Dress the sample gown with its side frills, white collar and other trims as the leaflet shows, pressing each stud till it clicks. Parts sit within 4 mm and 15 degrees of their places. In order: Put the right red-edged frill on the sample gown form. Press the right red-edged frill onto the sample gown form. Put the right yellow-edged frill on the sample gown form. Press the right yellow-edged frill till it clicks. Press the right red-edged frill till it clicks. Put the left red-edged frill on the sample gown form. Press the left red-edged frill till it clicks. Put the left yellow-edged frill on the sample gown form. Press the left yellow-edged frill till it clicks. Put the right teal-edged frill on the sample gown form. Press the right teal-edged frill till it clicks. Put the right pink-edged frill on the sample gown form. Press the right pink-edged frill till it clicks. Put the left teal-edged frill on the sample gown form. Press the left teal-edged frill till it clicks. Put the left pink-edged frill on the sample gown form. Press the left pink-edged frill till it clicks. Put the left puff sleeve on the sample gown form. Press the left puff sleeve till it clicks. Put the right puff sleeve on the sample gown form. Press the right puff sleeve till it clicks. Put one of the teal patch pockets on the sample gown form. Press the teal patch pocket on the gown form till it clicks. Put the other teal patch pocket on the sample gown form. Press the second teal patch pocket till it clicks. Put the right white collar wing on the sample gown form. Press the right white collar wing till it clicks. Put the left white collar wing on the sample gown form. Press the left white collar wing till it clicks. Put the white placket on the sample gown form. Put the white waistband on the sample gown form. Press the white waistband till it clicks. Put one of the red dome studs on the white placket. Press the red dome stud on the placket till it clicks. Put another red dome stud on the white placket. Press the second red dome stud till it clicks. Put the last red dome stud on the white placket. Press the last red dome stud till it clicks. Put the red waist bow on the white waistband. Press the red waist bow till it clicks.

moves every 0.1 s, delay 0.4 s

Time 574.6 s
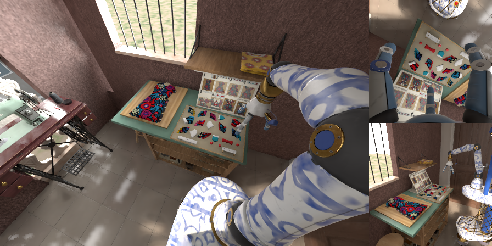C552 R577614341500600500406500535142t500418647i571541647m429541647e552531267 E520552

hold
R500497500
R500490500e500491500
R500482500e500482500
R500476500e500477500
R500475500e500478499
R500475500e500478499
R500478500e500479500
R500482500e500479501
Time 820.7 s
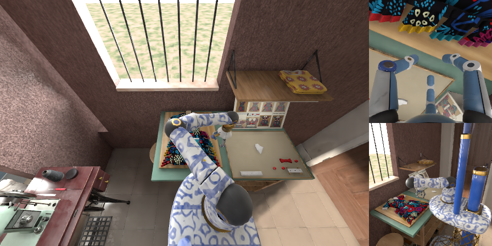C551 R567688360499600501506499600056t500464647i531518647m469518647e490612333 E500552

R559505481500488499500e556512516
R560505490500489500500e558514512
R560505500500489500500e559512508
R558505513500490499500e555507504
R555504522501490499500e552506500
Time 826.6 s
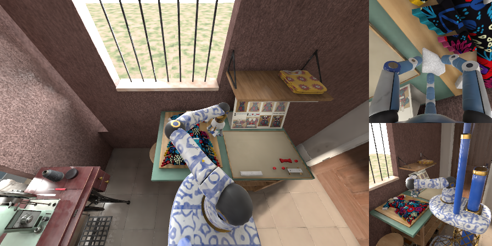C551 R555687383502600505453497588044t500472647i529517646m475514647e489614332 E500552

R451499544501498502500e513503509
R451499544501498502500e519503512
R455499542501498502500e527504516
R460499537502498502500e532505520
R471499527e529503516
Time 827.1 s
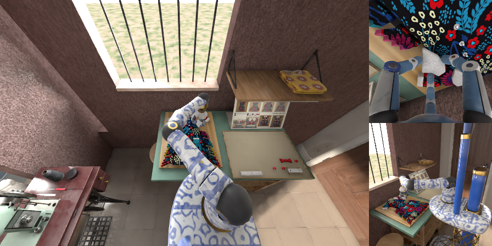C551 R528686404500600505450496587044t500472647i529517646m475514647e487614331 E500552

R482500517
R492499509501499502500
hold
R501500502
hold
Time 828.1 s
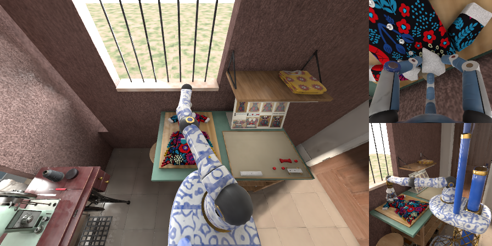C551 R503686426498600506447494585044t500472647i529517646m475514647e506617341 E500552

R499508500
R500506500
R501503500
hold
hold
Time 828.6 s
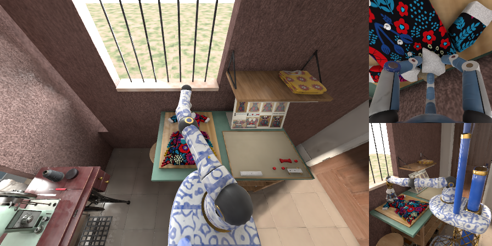C551 R503688427499600507447493584044t500472647i529517646m475514647e505618341 E500552

R500501500t500501499m503499499
R500502500t500501500i499499500m501500500
Rt500499500i501500500m499500500
R500499500t500499500i501501500m499501500
R500494500t500498500i502501500m498501500
R499490499500500499500t500497500i502502500m497502500
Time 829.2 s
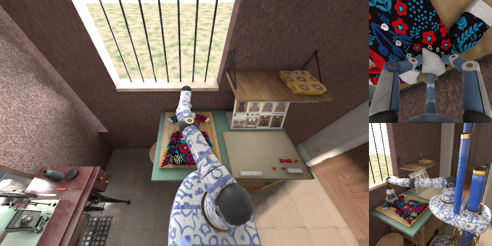C551 R503689427499600507447493584044t500472646i529517646m475514647e505619341 E500552

R495491493498500499500t500494500i503502500m495503500
R489494487496500499500i501501500m496502500
R487495485496500499500t500497500i499499500
R489496487496500499500i498498500
R493499491
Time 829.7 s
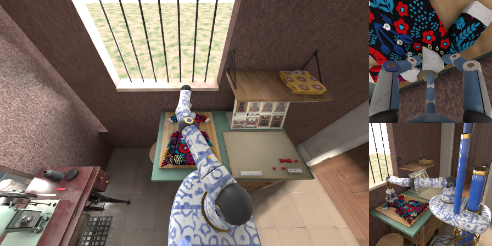C551 R503687426499600507447494584050t500469647i531519647m473516647e505618341 E500552

R497503496499500499500
R499506498
R499506500
R500507500
R500508500
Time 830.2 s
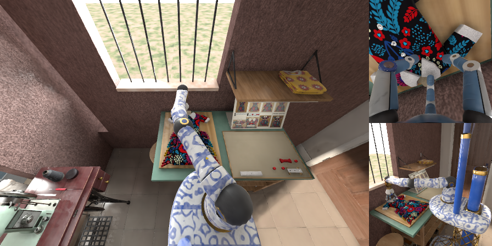C551 R498685420500600501447499585055t500465647i531518647m470518647e499616338 E500552

R500511499
R500515499
R500515499
hold
Rm498501504
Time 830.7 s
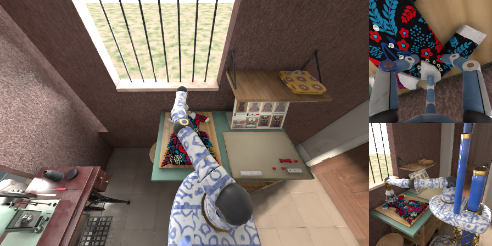C551 R498688421501600502447499585054t500465647i531518647m470518646e499618339 E500552

Rm497501505
R499511497t500503500i497499500m497501504
R500504498498500501500t500505500i496498500m503498504
R501498499499500501500t500505500i496497500m505497503e498502499
R501494498498500501500t500505500i496497500m502500502
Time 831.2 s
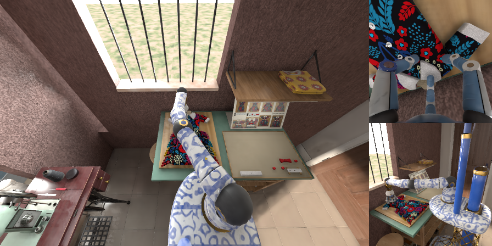C551 R498689421502600504447498585053t500465647i531518647m471516643e498619338 E500552

R503491495497500501500i496498500m504498500
R512491488497501501500t500506498i492496498m507496498
R522494479498502501500t500501500i499499500m502499500
R534497469499503500500
R543500461499504499500i502501501e472496480
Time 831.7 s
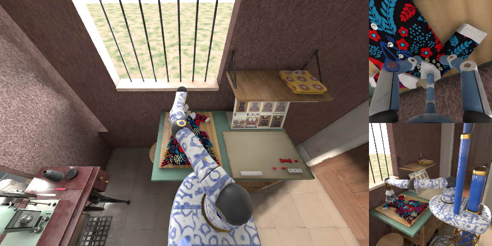C551 R498687420502600503447498585043t500471647i526515647m474515647e497618337 E500552

R547501458499505499500e478499483
R548501458499505499500e485499488
R549502457499505499500e491499493
R549502457499505499500e495498496
R550502458499505499500e500499500
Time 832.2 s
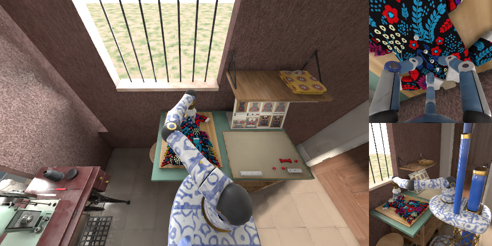C551 R514686406500600502451499587038t500473647i523513647m477514646e486615330 E500552

R551502458499505499500e505502504
R552502460498505499500e510501509
R553502462498505499500e517502514
R555502464499506500500e520503516
R555502465500506500500e526505519
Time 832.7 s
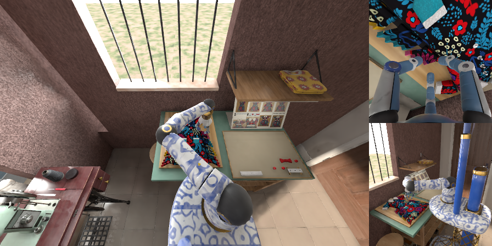C551 R539686384500600502459498591038t500473647i523513647m477514646e481613326 E500552

R555502464499506499500e530504520
R555503465499505499500e535504521
R555502466499505500500e538505521
R555502466500506500500e543506520
R556502468500506499500e547506518
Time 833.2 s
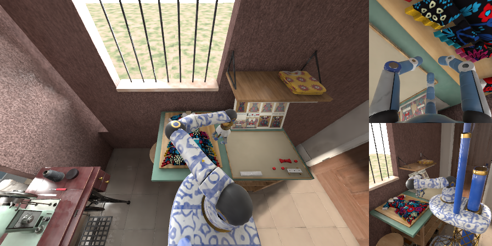C551 R566688365500600501468499595038t500473647i523513647m477514646e490615333 E500552

R557503469499505499500e551505516
R557503471499505500500e556506513
R557502472500505500500e559506509
R557502472500506499500e558504505
R557503472500506499500e560505500
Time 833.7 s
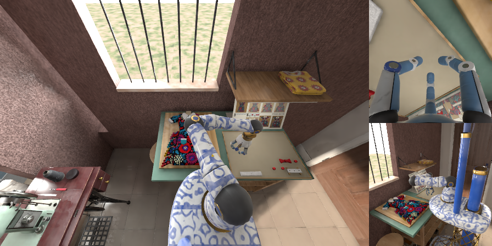C551 R595690347500600501478499597038t500473647i523513647m476514646e512618344 E500552

R557503475500505499500e558503496
R560503476500505499500e560504491
R560503480501505499500e560504486
R560502482501504499500e560503481
R561502484500504499500e559503476
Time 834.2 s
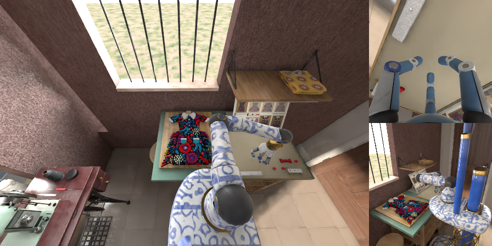C551 R625691332499600500487500599038t500473647i524513647m476514646e543620347 E500552

R561503485500504499500e557504471
R558503486501504499500e551502468
R552502487501504498500e546502467
R539501491
R525500495
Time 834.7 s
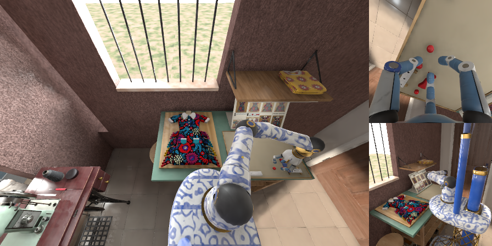C551 R654692322499600500494500600038t500473647i523513647m476514646e575621339 E500552

R511500499501501499500
hold
hold
R500499501
hold
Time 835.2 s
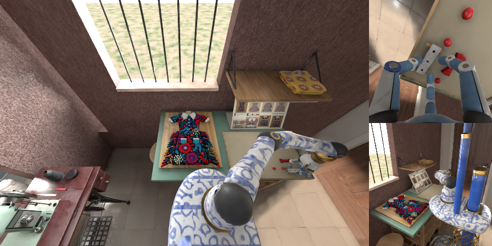C551 R678693316499600499499501600038t500473647i523513647m476514646e597622323 E500552

hold
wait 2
R500506501500500499500
R501512501
R501514500500501499500
R501513499500501499500
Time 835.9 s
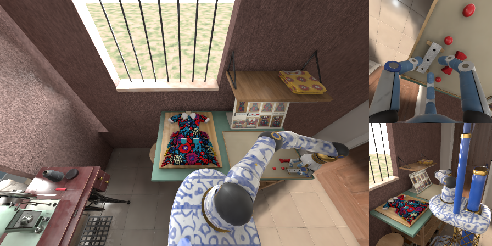C551 R678693316500600500500500600038t500473647i523513647m476514646e597622323 E500552

R500508500
R500503500500500499500
hold
R500500500
Rt500503500i497499500m502498500
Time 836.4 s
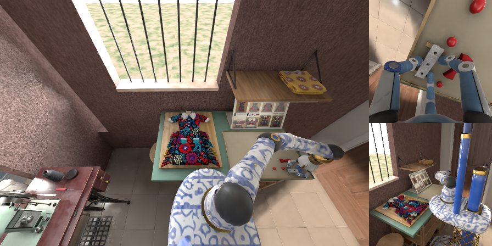C551 R678699316501600500501500600038t500473647i523513647m477514646e597624323 E500552

Rt500505500i495498500m507496500
Rt500505500i495497500m504497500
Rt500501500i495497500m504497500
Ri500499500m505497500
Rt500505498i496497498m505497498
R500499500m503498498
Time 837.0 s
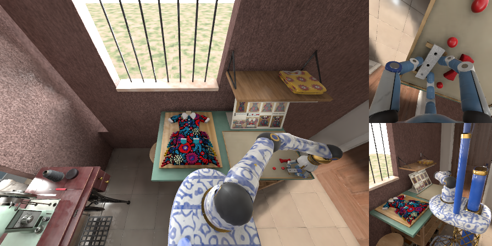C551 R678699316502600500501500600034t500475647i521513647m479513647e597625323 E500552

R500495500t500506498m502497498
R500490500
R500488500e498497502
R500489500
R500493500
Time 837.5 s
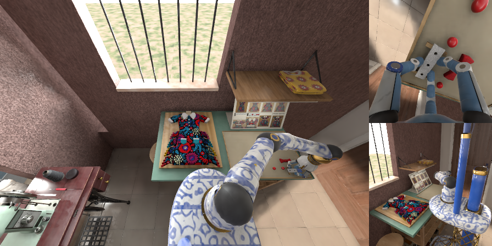C551 R678699316502600500501500600029t500476647i519511647m482512647e597625323 E500552

hold
hold
hold
R493499501500502500500
R483498503500504500500i498496499m502496499
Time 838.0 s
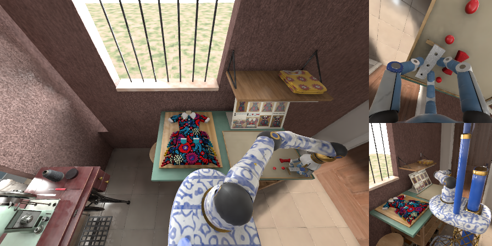C551 R678694316502600500501500600029t500476647i518512647m482512647e596622324 E500552

R467496508499507500500e471500525
R454495511499510500500e457499532
R444494513500512500500e447496534
R439493513500514501500e445496530
R436493515499515502500e442495526
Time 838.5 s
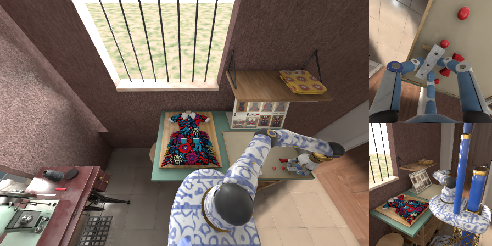C551 R674693317502600500505500600029t500476647i518512647m482511647e593622326 E500552

R437494517499515501500e440495521
R437495520499515501500e439495516
R439495523499515501500e438494511
R441496526500516502500e441492506
R440496528500516501500e440492501
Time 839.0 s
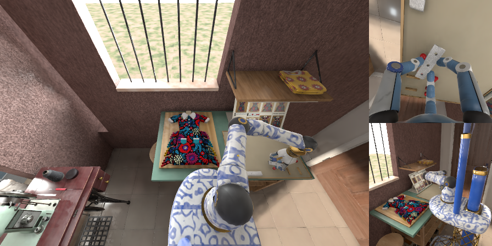C551 R644690324503600500528499596029t500476647i519511647m482511647e567620342 E500552

R440496528500516501500e439493496
R441497528499516501500e442493492
R442498530500517501500e444492488
R442498532500516501500e446493485
R444496533500516501500e451494482
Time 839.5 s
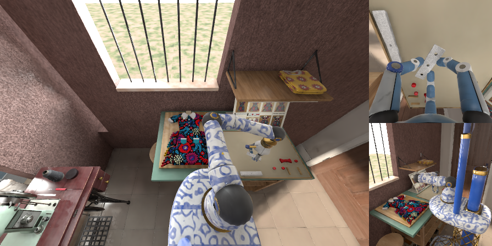C551 R612688337503600500553498585029t500476647i519511647m482511647e534617348 E500552

R445498534500516501500e456497481
R445499535500516501500e460497479
R446499535500516501500e464495479
R447498536501516500500e470496480
R447498537501516500500e475498482
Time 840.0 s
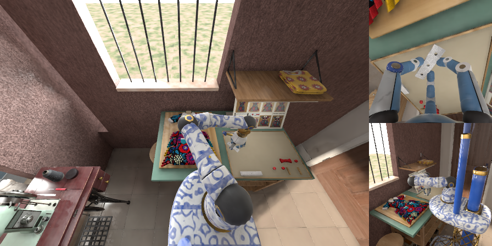C551 R582687354502600500576499565029t500476647i519511647m482511647e504614341 E500552

R447499539501515501500e482498486
R449500540501514501500e487500490
R451501542501514501500e493502494
R451501543501514501500e497502498
R452502543501513501500e502503502
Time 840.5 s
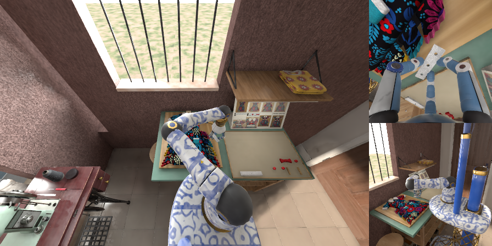C551 R554686373502600499591498541029t500476647i519511647m482511647e486613330 E500552

R453500543501513500500e506504505
R456500540501512501500e510503509
R461501536501511501500
R471500527501509501500
R482500517501506501500
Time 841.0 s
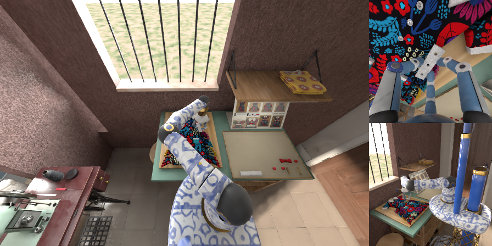C551 R528686395501600499598499517029t500476647i519511647m482511647e483613327 E500552

R492500508
hold
R501499501
R501499501501500500500
R501500500
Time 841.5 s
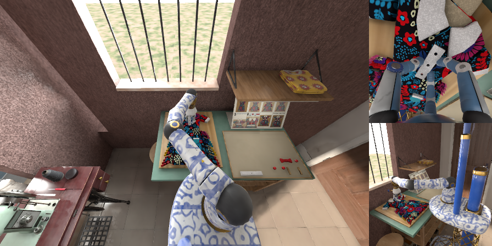C551 R512686409501600499600499502029t500476647i519511647m482511647e489614332 E500552

hold
hold
hold
R500503499
R500505498501500501500
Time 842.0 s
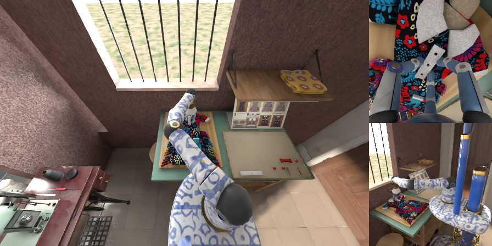C551 R512686410501600500600499501029t500476647i519511647m482511647e489614332 E500552

R500505498
R500504499
hold
R500501500
hold
hold
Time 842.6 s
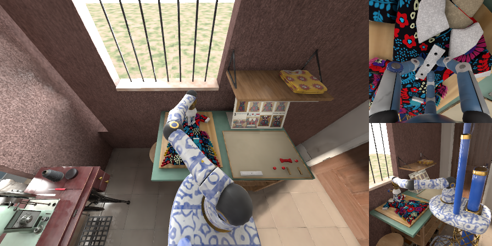C551 R512688409500600501600500501029t500476647i519511647m482511647e488614331 E500552

R500502500
R500504500
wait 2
R500502499t500504499i499497499m502497499
Rt500501500i500499500m501499500
Rt500499500i501500500m499500500
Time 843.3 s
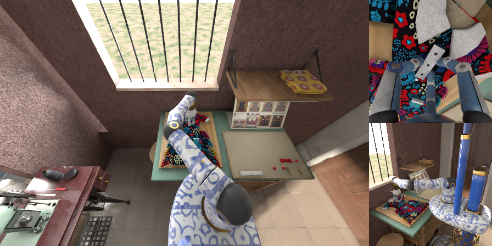C551 R512689409500600501600500501029t500476647i519511647m482511647e488615331 E500552

R500502500t500498500i501501500m498501500
Rt500498500i502501500m497501500
Rt500497500i503502500m497501500
R500499500t500495500i505503500m495502500
R500495500t500494500i505503500m495503500e499502499
R500489500t500497500i504502500m495502500
R500487500t500501500m498501500
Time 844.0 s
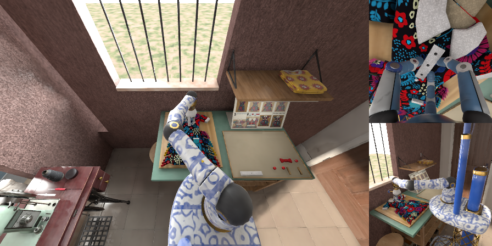C551 R512689409500600501600500501031t500475647i519512646m481512646e488615332 E500552

R500490500i501500500
hold
Ri500499500
hold
R501500499t500497500i502501500m498501500
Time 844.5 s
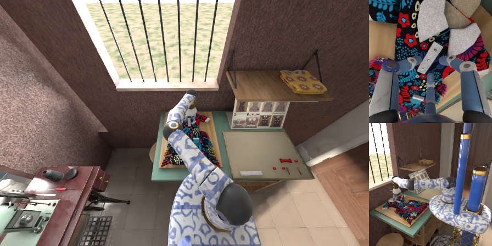C551 R512685409500600501600500501042t500471647i525515646m475515646e488615331 E500552

R505500494500498500500
R512500488500495500500t500498500
R522499477500490500500
R533499467500486500500e487497490
R540499460499482500500e488497489
R544499457499480499500e492496493
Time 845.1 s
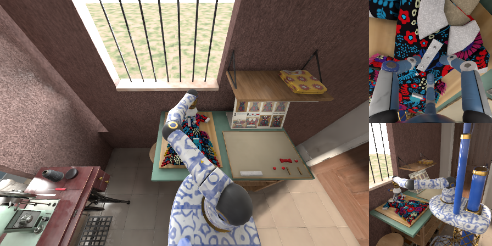C551 R513685407500600501600500504045t500469647i526515646m474515646e487614331 E500552

R545500455499479499500e495495495
R545499454499479499500e499497499
R545501454499478499500e501500501
R545501455499477499500e507499506
R546503455499477499500e510503509
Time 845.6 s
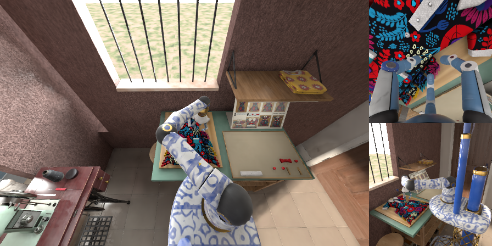C551 R532685389499600502595500532046t500469647i527516646m473516646e481612326 E500552

R545502455499478500500e515503513
R545503455499478500500e520504516
R545504454498477499500e522505517
R545504455499477499500e527507519
R545504455499477500500e533507522
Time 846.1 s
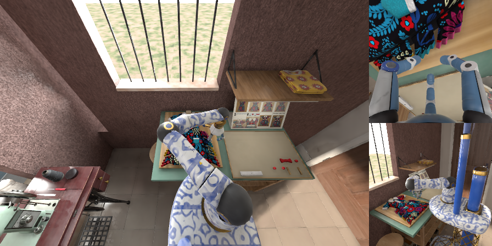C551 R555686365500600502575499567046t500469647i527516646m473516646e483611327 E500552

R545506455499478500500
R544506456499480499500e543512520
R545507455499481499500e547515519
R544507455499481500500e552516517
R541507458500482500500e553516513
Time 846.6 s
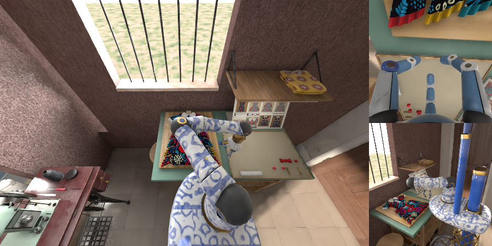C551 R578688341499600501542500591046t500469647i527516646m473516646e496613337 E500552

R537506463500485499500e549514508
R528505472500489499500e538511504
R517503482499493500500e522508502
R507501492
R502500498500499499500
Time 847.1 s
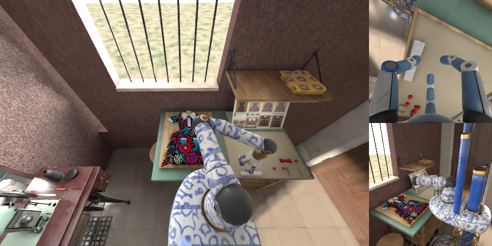C551 R600692319499600501509499600046t500469647i527516646m473516646e522620346 E500552

hold
hold
hold
R503502507502500500500
R504505513505501500500
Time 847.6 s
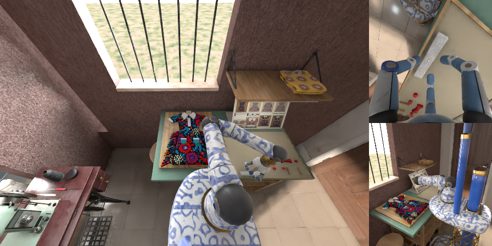C551 R607693312500600500500500600046t500469647i527516646m473516646e534623347 E500552

R503507510
R501507505502500500500
R501507501
R500506501
R500503503
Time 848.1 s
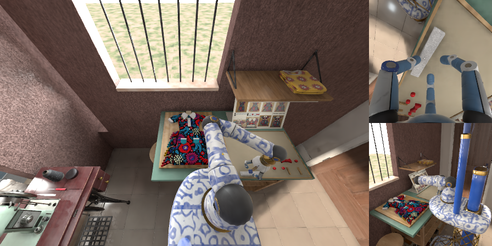C551 R608695315500600504501496600046t500469647i527516646m473516646e534623347 E500552

R499501506
R500501508
R500501509
R500500508e496501500
R500499507e496501500
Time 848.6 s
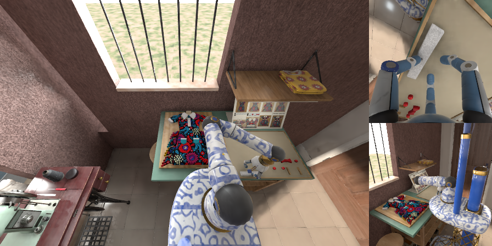C551 R608697317500600505501495600046t500469646i527516646m473516646e535623347 E500552

R500495503t500501500e499499500
R500492499500500500500
R500491492497500500500
R500493487495500500500
R500496490
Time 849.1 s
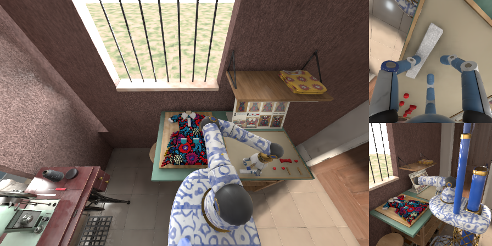C551 R608697321500600505501495600046t500469647i527516646m473516646e533623347 E500552

hold
hold
hold
hold
R500506500499501500500
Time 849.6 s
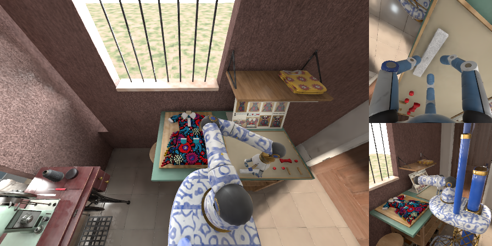C551 R608694317500600500501500600046t500469647i527516646m473516646e533622347 E500552

R500513499
R499516499499501500500e500511498
R499514499500501500500e500511498
R499509499500501500500
hold
hold
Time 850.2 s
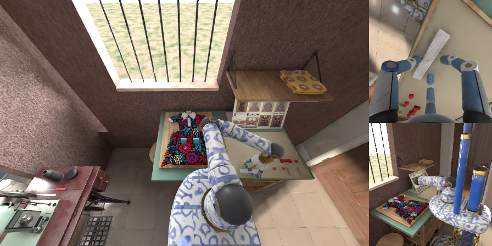C551 R608697316500600499502501600046t500469647i527516646m473516646e533623347 E500552

Rt500506500i496498501m503498501
Rt500511500i491495501m508495501
Rt500512500m509495501
Rt500501500
Rt500502498i497498498m503498498
hold
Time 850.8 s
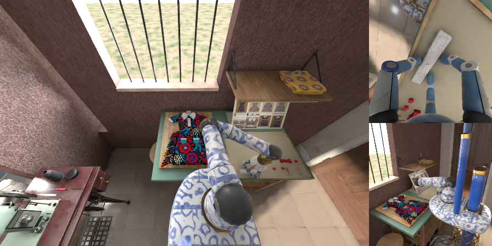C551 R608700316500600500503500600045t500470647i527515646m473515646e533626347 E500552

R500501499
R500496499
R500490500
R500487500
R500490500
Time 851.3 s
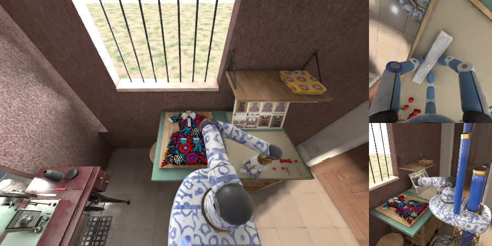C551 R608700316500600500503500600036t500475647i522513647m477514646e533626347 E500552

hold
hold
hold
R494498505
R487495511
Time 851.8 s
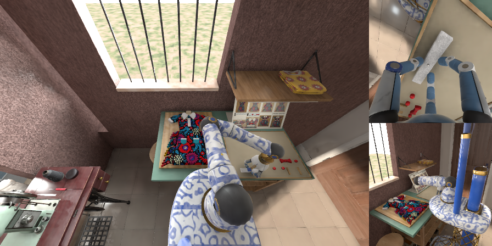C551 R608696316500600499503501600036t500475647i522514646m477514646e533624347 E500552

R475490520e465493497
R465486528e454490493
R457484534e446488488
R453484537500499500500e444485483
R451487539e445485479
